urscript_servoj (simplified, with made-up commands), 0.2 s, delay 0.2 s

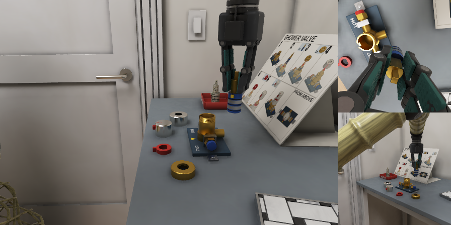R joints 145 46 30 86 -54 -80 -14, 779 -469 166, 1 0 -100, 52 -85 0, 20. Torso joints 470. Base. Camera 428 -877 278, 39 86 -33, 91 -41 -1
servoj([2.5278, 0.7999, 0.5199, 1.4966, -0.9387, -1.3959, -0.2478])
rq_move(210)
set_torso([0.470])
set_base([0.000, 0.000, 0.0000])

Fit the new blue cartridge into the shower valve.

servoj([2.6277, 0.7211, 0.4000, 1.6253, -0.8465, -1.3006, 0.5012])
rq_move(233)
set_base([0.000, 0.000, -0.0002])
